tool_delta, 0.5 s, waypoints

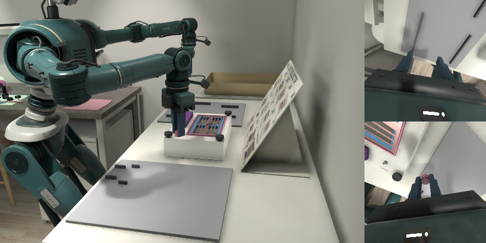R -17 348 948, 0 100 0, 52 0 -85, 21. L 27 290 1565, 0 100 1, -10 1 -100, 60. Base. Camera 462, -1 32 95, 100 2 0

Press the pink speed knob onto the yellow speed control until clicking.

R553407505500501507479 L500500500500500500500 B500500500
